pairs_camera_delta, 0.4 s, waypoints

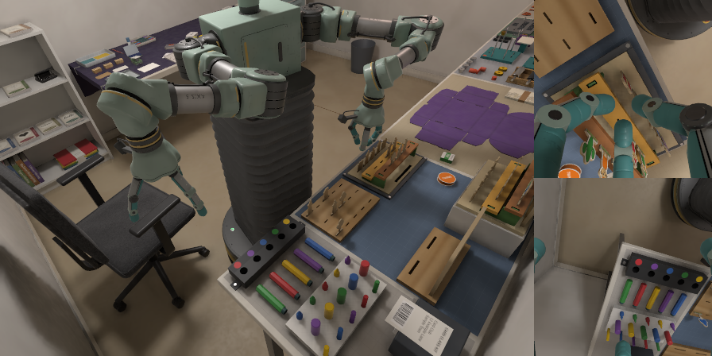R -207 45 670, 8 72 68, 84 -42 34, 142, tips 0 -82 147, 71 41 147, -71 41 147. L 314 -114 1013, 4 70 71, -71 -48 51, 19, tips 0 18 146, 15 -9 147, -15 -8 146. Base. Camera 781, -9 -72 -68

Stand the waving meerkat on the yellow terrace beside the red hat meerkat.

R: position x=-1 y=+1 z=+0 rotation rx=+0.0 ry=+0.0 rz=+0.0 index index_x=+0 index_y=+0 index_z=+0 | L: position x=-110 y=+92 z=-62 rotation rx=+0.1 ry=+0.3 rz=-0.3 grip=-1 thumb thumb_x=+0 thumb_y=+0 thumb_z=+0 index index_x=+0 index_y=+0 index_z=+0 middle middle_x=+0 middle_y=+0 middle_z=+0 | base forward=+0 left=+0 turn_left=+0.0
